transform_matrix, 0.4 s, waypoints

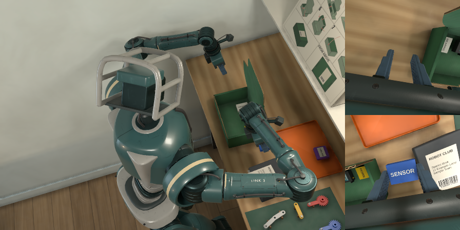R 389 -119 148, 20 -9 -98, -38 -93 1, 53. L 488 294 122, 22 -13 -97, -34 -94 5, 35. Base. Camera -161 -821 1591, 19 57 -80, 85 -50 -16
right matrix: 0.905 -0.376 0.197 0.389 -0.366 -0.927 -0.087 -0.119 0.215 0.006 -0.977 0.148; gripper: 0.053
left matrix: 0.915 -0.342 0.215 0.488 -0.320 -0.939 -0.128 0.294 0.246 0.048 -0.968 0.122; gripper: 0.035
base: 0.000 0.000 0.000

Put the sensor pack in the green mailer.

right matrix: 0.911 -0.363 0.196 0.382 -0.354 -0.932 -0.081 0.046 0.212 0.004 -0.977 0.121; gripper: 0.042
left matrix: 0.915 -0.342 0.215 0.489 -0.320 -0.939 -0.129 0.294 0.246 0.049 -0.968 0.122
